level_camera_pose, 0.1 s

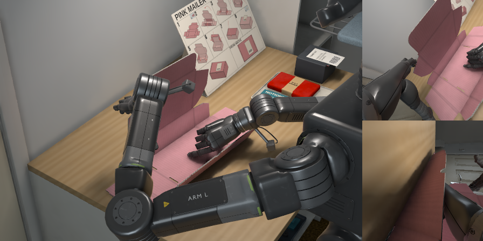R 65 1030 1272, -56 66 49, -66 0 -75, 57, tips 15 -2 124, 15 96 125, 6 43 74, -10 40 66, -21 39 59. L -94 862 1124, -1 100 1, 41 2 -91, 96, tips 15 37 106, 21 -127 109, 4 -130 108, -12 -131 104, -31 -125 83. Base. Camera 1044, 0 59 81, 100 0 0
R516758568444566549434500425057t500500500i500500500m500500500r500500500l500500500 L476715531499600501541502409096t500500500i500500500m500500500r500500500l500500500 B500500500

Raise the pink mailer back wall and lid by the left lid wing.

R517761568445568549433500426057t520498499i503499500 L482717522500600501524501403096i501502501m500500499r500499500l500501501
